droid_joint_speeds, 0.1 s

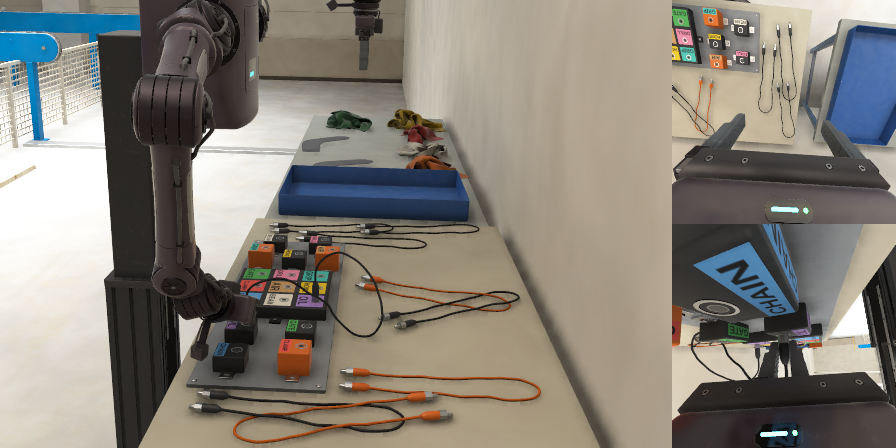R joints 31 77 -125 105 24 30 21, 147 -206 56, 23 83 -51, -97 26 -1, 14. L joints 10 136 -19 106 -70 42 102, 343 509 455, 0 0 -100, 0 100 0, 110. Torso joints 926. Base. Camera 385 -1541 670, -5 95 -31, 100 6 2

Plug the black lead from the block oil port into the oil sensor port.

[0.00, 0.00, 0.00, 0.00, 0.00, 0.00, 0.00, 0.74, 0.00, 0.00, 0.00, 0.00, 0.00, 0.00, 0.00, 0.00, 0.000, 0.000, 0.000, 0.00]
